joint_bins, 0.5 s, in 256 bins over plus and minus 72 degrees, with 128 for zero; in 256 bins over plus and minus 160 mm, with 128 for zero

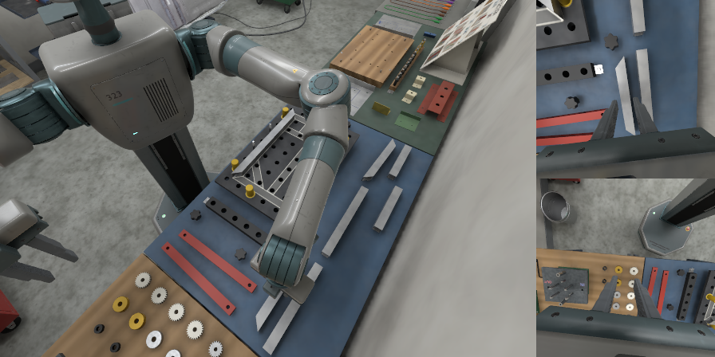R joints 107 63 -78 128 -66 106 -124, 426 -316 256, 0 1 -100, -24 97 1, 38. L joints 98 12 -106 74 102 -78 -13, 692 29 65, 0 0 -100, 95 30 0, 36. Torso joints 673. Base. Camera 771 -50 755, -44 30 -85, 60 80 -2

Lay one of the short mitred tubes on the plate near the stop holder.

128 128 128 128 128 128 128 75 124 127 126 127 125 132 128 71 128 128 128 128
